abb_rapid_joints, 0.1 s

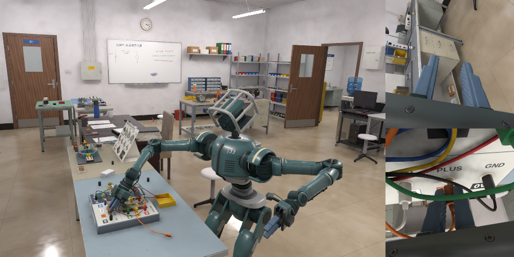R joints 87 44 -102 81 -121 46 -127, 663 -274 75, 64 1 -77, 0 100 1, 12. L joints 76 122 -87 126 -111 10 124, 398 503 233, 94 0 -35, -34 -20 -92, 30. Torso joints 352. Base. Camera 1234 1036 846, -63 -74 -23, -76 65 2
T_ROB_R: MoveAbsJ [86.9,44.4,-102.3,80.6,-121.2,45.9,-127.4], vmax, fine, tool0;
T_ROB_R: g_MoveTo 11.7;
T_ROB_L: MoveAbsJ [76.3,121.7,-86.7,125.7,-110.7,10.4,124.3], vmax, fine, tool0;
T_ROB_L: g_MoveTo 29.8;
Set_torso [352.3];
Set_base [0.0,0.0,0.0];

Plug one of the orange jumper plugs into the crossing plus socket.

T_ROB_R: MoveAbsJ [85.9,44.0,-102.6,80.0,-121.8,45.2,-127.0], vmax, fine, tool0;
T_ROB_R: g_MoveTo 0.0;
T_ROB_L: MoveAbsJ [76.4,121.6,-86.6,125.6,-110.8,10.6,124.4], vmax, fine, tool0;
